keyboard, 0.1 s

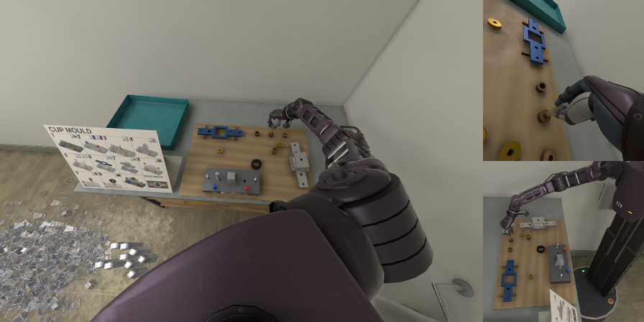R 158 637 536, 0 100 -1, -72 0 69, 4, tips 13 31 104, 21 47 106, 6 48 105, -9 35 47, -18 35 43. Base. Head -28 62. Camera 721, 0 88 47, 100 0 0

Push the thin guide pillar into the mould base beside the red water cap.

> d1 r3 x4
